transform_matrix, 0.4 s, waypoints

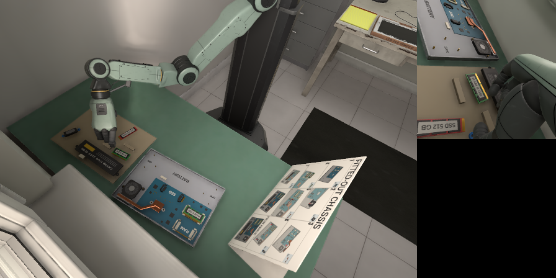R 698 -254 49, 8 -1 -100, 75 66 5, 33, tips 21 20 133, 21 93 135, 8 52 89, -13 48 80. Base. Camera 991 291 836, -52 -24 -82, -51 86 7
matrix: -0.660 0.746 0.081 0.698 0.748 0.663 -0.012 -0.254 -0.063 0.053 -0.997 0.049; gripper: 0.033; thumb: 0.021 0.020 0.133; index: 0.021 0.093 0.135; middle: 0.008 0.052 0.089; ring: -0.013 0.048 0.080
base: 0.000 0.000 0.000

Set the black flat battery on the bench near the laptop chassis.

matrix: -0.282 0.959 -0.028 0.751 0.934 0.282 0.220 -0.255 0.219 0.036 -0.975 0.049; thumb: 0.020 0.020 0.133; index: 0.021 0.092 0.134; ring: -0.013 0.048 0.079
